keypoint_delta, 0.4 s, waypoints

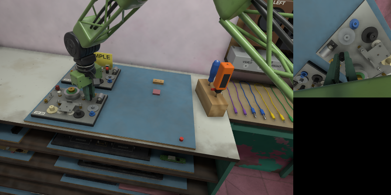R -195 515 619, 0 100 0, -61 0 -79, 14. Base. Camera 556, 5 62 78, 100 -8 0

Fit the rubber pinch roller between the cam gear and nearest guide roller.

R500511500491500489509500512 B500500500
